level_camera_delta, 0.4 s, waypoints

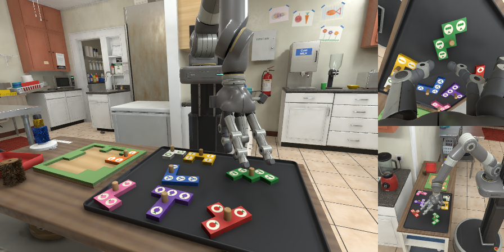R 117 203 505, 1 100 -5, 22 -5 -98, 31, tips 0 -28 175, 30 125 157, 0 26 178, -30 124 157. Base. Camera 292, -1 25 97, 100 3 0

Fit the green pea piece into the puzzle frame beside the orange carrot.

R549517482500505500501t500499500i500500500m500501500r500500500 B500500500
